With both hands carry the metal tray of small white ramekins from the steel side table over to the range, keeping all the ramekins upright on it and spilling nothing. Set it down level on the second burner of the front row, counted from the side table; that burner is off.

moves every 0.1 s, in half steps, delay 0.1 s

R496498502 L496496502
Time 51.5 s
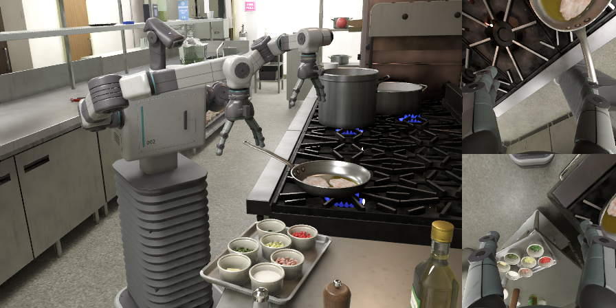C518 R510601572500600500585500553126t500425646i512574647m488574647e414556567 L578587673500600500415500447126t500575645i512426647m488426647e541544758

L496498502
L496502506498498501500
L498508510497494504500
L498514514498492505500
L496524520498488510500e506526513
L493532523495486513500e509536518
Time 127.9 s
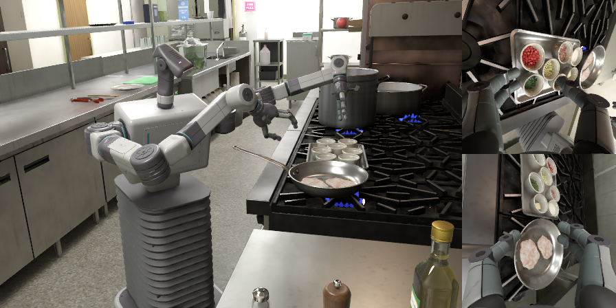C518 R552608638569563536571431485059t500461645i512537647m488538646e440612568 L626615726499583445483445418059t500539645i512463646m488462647e540601771

hold
hold
hold
hold
hold
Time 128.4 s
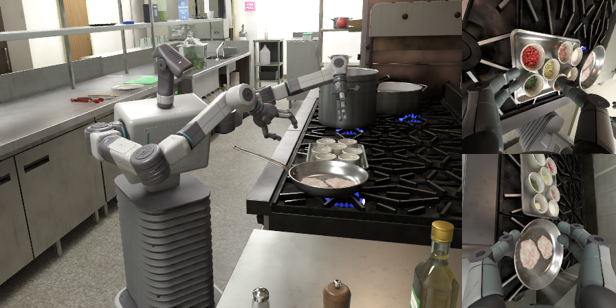C518 R552608638569563536571431485059t500461645i512537647m488538646e440612568 L626615726499583445483445418059t500539645i512463646m488462647e540601771

hold
hold
hold
hold
hold
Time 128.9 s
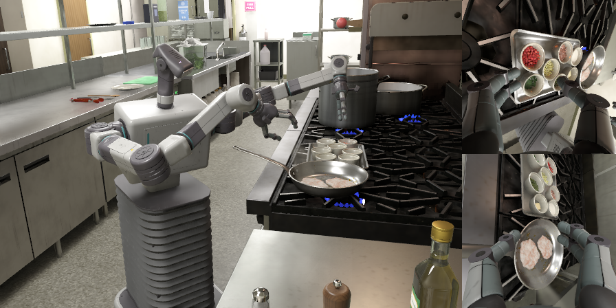C518 R552608638569563536571431485059t500461645i512537647m488538646e440612568 L626615726499583445483445418059t500539645i512463646m488462647e540601771

hold
hold
hold
hold
hold
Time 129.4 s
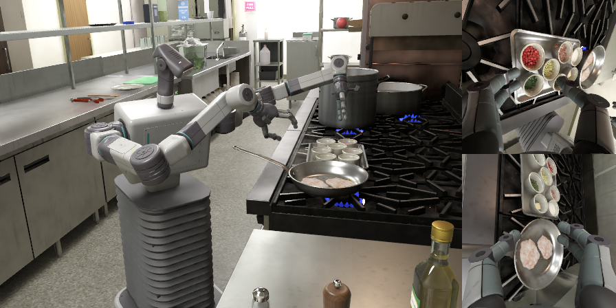C518 R552608638569563536571431485059t500461645i512537647m488538646e440612568 L626615726499583445483445418059t500539645i512463646m488462647e540601771

hold
hold
hold
hold
hold
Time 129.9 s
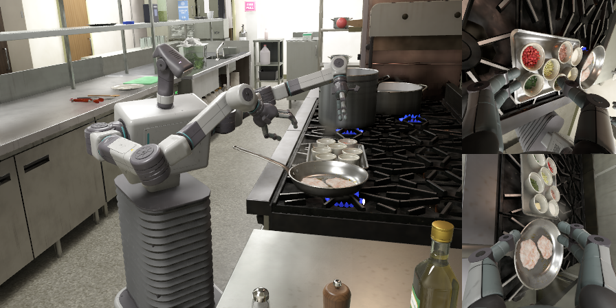C518 R552608638569563536571431485059t500461645i512537647m488538646e440612568 L626615726499583445483445418059t500539645i512463646m488462647e540601771

hold
hold
hold
hold
hold
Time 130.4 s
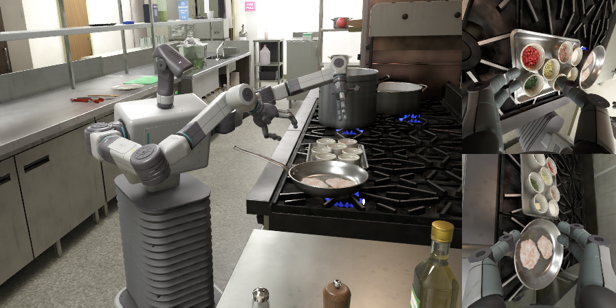C518 R552608638569563536571431485059t500461645i512537647m488538646e440612568 L626615726499583445483445418059t500539645i512463646m488462647e540601771

hold
hold
hold
hold
hold
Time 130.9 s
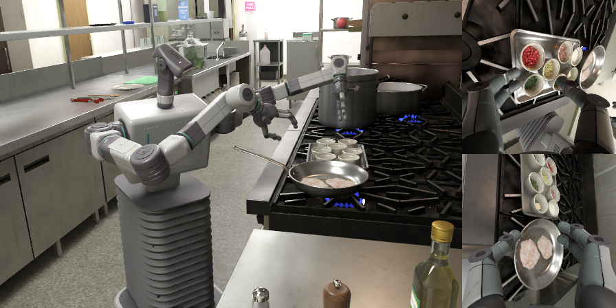C518 R552608638569563536571431485059t500461645i512537647m488538646e440612568 L626615726499583445483445418059t500539645i512463646m488462647e540601771

hold
hold
hold
hold
hold
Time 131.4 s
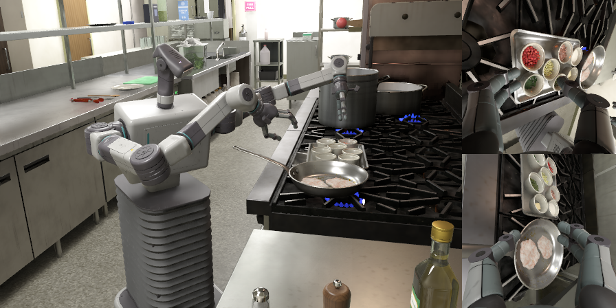C518 R552608638569563536571431485059t500461645i512537647m488538646e440612568 L626615726499583445483445418059t500539645i512463646m488462647e540601771

hold
hold
hold
hold
hold
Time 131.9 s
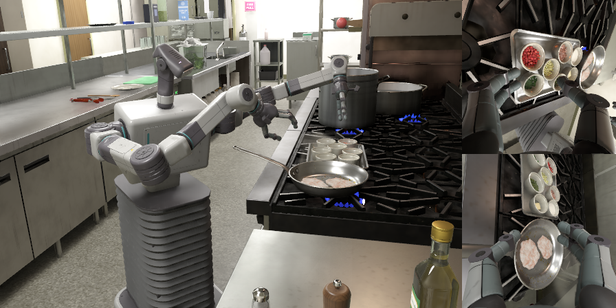C518 R552608638569563536571431485059t500461645i512537647m488538646e440612568 L626615726499583445483445418059t500539645i512463646m488462647e540601771

hold
hold
hold
hold
hold
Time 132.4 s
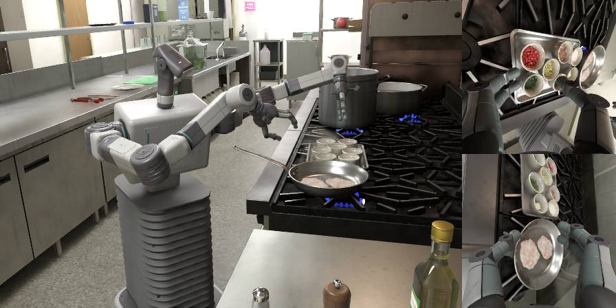C518 R552608638569563536571431485059t500461645i512537647m488538646e440612568 L626615726499583445483445418059t500539645i512463646m488462647e540601771

done
